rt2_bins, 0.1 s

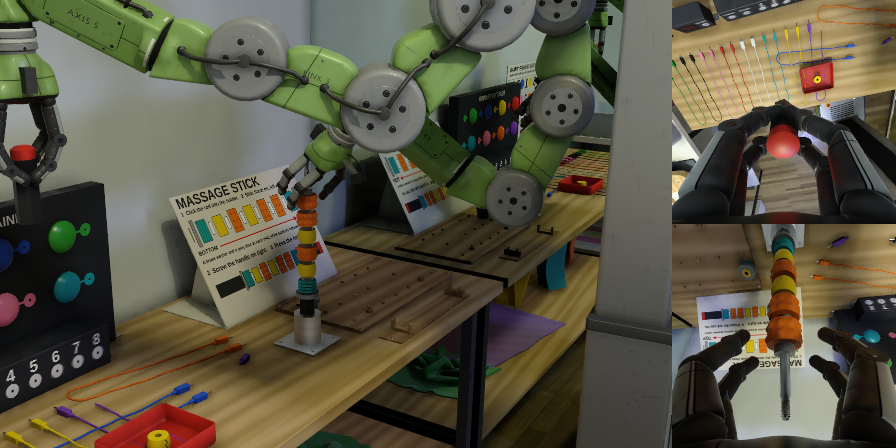R 542 -167 1035, 61 -12 -79, 19 98 -1, 75, tips 18 -45 147, 18 46 147, -18 39 147, -18 -39 147. L 586 451 1189, 0 -1 -100, -33 -94 0, 0, tips 18 7 146, 18 -7 146, -18 -9 145, -18 6 145. Base. Camera -235 1155 1414, 45 -85 -28, -88 -47 0

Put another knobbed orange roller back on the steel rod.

0 128 128 128 128 128 128 115 128 129 128 128 127 128 128 128 128 128 128 128 128 128 128 128 128 128 255 128 128 128 128 128 128 128 128 128 128 128 128 128 128 128
